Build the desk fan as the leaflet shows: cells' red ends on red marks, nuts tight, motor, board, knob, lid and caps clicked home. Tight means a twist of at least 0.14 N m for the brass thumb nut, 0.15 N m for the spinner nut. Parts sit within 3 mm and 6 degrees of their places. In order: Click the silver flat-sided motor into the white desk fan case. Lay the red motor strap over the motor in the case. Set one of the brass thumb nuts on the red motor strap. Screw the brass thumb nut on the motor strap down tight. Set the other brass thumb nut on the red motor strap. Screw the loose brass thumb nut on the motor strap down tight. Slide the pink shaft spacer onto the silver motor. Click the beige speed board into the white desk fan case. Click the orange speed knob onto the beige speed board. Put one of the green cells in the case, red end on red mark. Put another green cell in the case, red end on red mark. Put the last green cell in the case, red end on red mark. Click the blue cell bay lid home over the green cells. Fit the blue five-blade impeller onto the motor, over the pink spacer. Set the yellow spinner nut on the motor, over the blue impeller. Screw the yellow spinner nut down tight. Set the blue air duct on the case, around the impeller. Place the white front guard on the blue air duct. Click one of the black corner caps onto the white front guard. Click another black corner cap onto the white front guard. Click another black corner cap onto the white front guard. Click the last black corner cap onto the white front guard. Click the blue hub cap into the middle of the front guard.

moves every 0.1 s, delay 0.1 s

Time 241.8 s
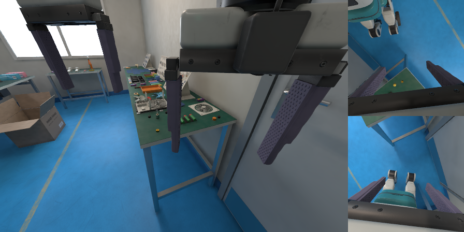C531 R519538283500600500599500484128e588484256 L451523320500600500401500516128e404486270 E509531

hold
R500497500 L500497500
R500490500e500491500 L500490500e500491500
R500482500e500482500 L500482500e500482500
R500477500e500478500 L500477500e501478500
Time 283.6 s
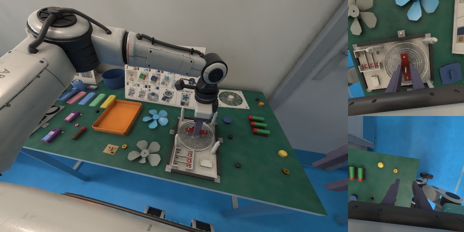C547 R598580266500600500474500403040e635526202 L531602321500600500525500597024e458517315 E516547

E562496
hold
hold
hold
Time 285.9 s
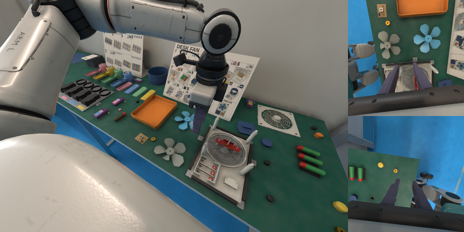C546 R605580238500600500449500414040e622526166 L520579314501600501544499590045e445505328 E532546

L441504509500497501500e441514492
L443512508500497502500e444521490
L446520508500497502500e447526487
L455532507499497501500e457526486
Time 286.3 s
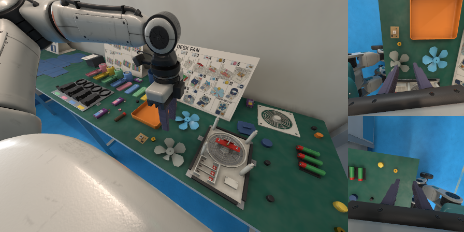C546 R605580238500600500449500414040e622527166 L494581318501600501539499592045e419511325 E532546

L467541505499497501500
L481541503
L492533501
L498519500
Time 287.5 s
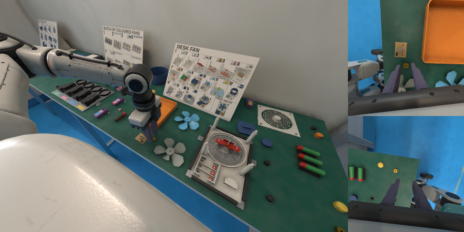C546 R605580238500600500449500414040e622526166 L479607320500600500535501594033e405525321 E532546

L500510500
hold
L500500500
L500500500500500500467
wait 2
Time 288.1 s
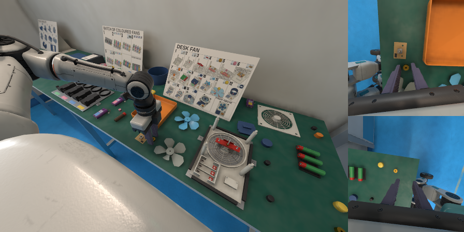C546 R605580238500600500449500414040e622526166 L479610321500600500535500594033e405527322 E532546

hold
hold
hold
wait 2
L502486500500495500500
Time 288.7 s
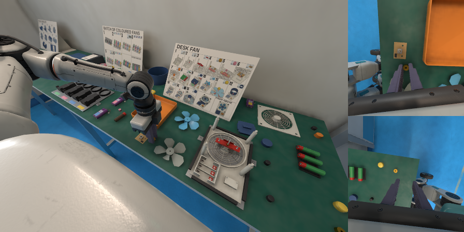C546 R605580238500600500449500414040e622526166 L479611321500600500535500594018e405527322 E532546

L505473499500488500500e502488499
L512470498500479500500e510483503
L519475498500472500500e519482507
L524481498500468500500
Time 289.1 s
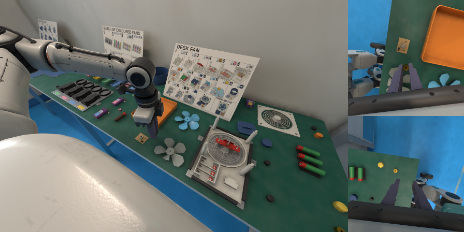C546 R605580238500600500449500414040e622526167 L482600320500600500512500599018e407523322 E532546

L527486498500467500500
L527491497500467500500
L526494497500467500500
L525496497500467499500e526487505
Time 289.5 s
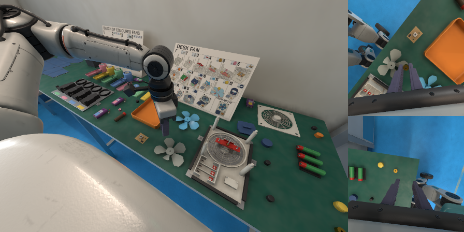C546 R605580238500600500449500414040e622526167 L494594319499600500463499593018e419516326 E532546

L524498497500467499500
L524499498500468499500
L524499498500468499500
L524499498500467500500
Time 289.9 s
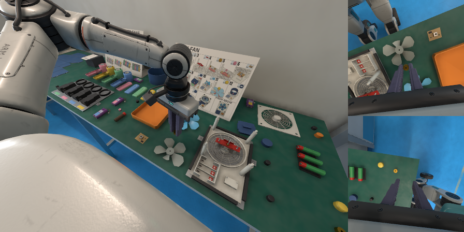C546 R605580238500600500449500414040e622526167 L505594318500600500423500564018e431511329 E532546

L524500497500467500500e526491501
L524500497500467499500e525491499
L524500498500467499500e522493499
L524500498500467499500e524494498
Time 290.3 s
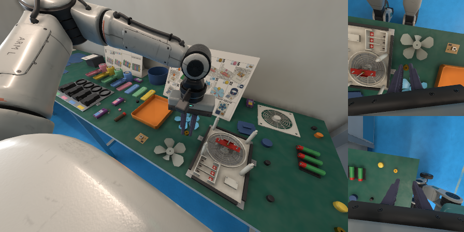C546 R605580238500600500449500414040e622526167 L515593317500600500402500518018e442508329 E532546

L524500497500468500500e525493497
L525500497500468500500e526493496
L526500497500467499500
L528500497500467499500
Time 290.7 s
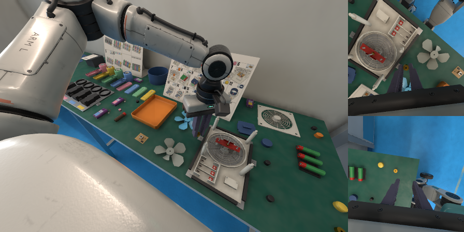C546 R605580238500600500449500414040e622526167 L526594316499600500405499469018e454505328 E532546

L529500497500467500500
L532501497500468500500
L533502497501469499500e531497489
L528506497501476499500e527499490
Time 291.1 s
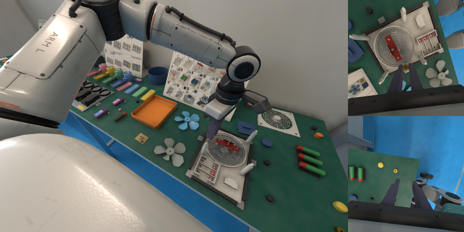C546 R605581238500600500449500414040e622526167 L539594314499600499431499427018e467504325 E532546

L521508498500485499500e520502493
L511507499e511503497
L504502500e503502500
L500500500501500500500
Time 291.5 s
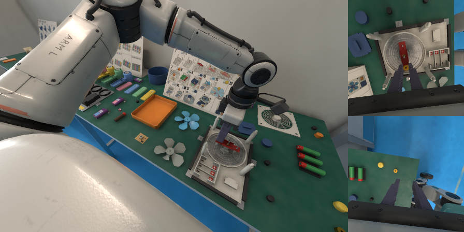C546 R605580238500600500449500414040e622526166 L547597313500600499446499416018e476504322 E532546

hold
L500500500500500500500
hold
L500501500
L500502500
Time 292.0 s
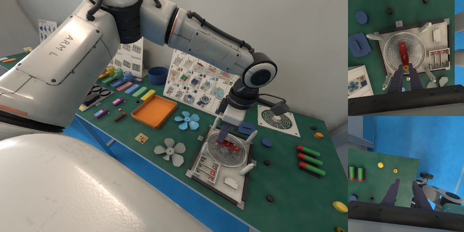C546 R605581238500600500449500414040e622526166 L547597313500600500447500415018e477505322 E532546

L500503500
L500504499
L500504499
L500504500
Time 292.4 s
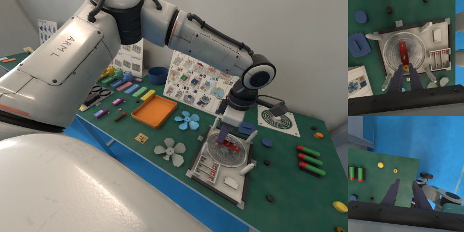C546 R605581238500600500449500414040e622526166 L547598313500600500447500415018e477505322 E532546

L500505500
L500504500
hold
hold
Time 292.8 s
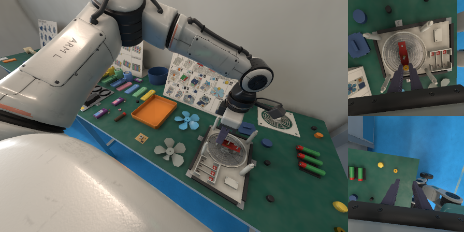C546 R605581238500600500449500414040e622526166 L547600313500600500447500415018e477506322 E532546

L500501500500524500500
L500500500500548500500
L500500500500557500500e497511506
L500500500500558500500
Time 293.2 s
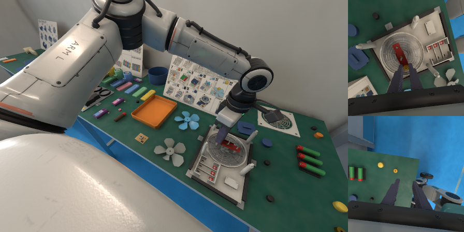C546 R605581238500600500449500414040e622526166 L547600313500600500421500439018e476509324 E532546

L500500500500557500500e498511505
L500500500499557500500
L500500500500557500500e499508503
L500500500500557500500
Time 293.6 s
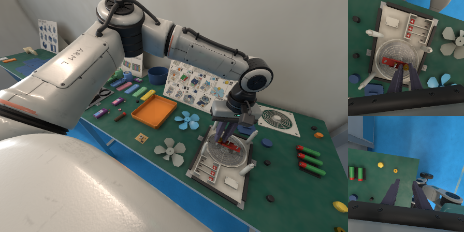C546 R605580238500600500449500414040e622526166 L547600313500600500402500522018e475513326 E532546

L500500500500558500500
L500500500500558500500e499508503
L500500500500557500500
L500500500500557500500e499506502
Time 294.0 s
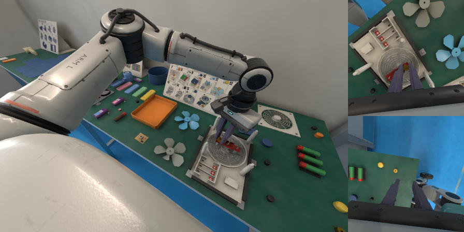C546 R605580238500600500449500414040e622526166 L547599313500600500454500589018e475517327 E532546

L500500500500557500500
L500500500500557500500
L500500500500557500500e501506501
L500500500500558500500
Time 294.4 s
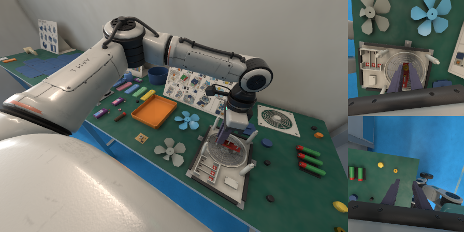C546 R605580238500600500449500414040e622526166 L547600313500600500538500593018e474521328 E532546

L500500500500558500500e500504501
L500500500500557500500
L500500500500557500500
L500500500500558500500e499504501
